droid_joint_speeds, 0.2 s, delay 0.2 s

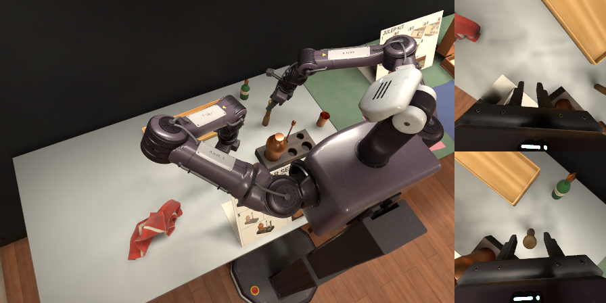R joints 93 33 -114 92 -50 -2 103, 551 -100 170, 21 21 -95, 71 -70 0, 56. L joints 114 45 -132 123 -61 2 -157, 385 199 201, 0 0 -100, 65 -76 0, 26. Torso joints 904. Base. Camera -97 488 1260, 41 -25 -88, -42 -90 6

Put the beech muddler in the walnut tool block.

[0.00, 0.00, 0.00, 0.00, 0.00, 0.00, 0.00, 0.82, 0.00, 0.00, 0.00, 0.00, 0.00, 0.00, 0.00, 0.76, 0.000, 0.000, 0.000, 0.00]
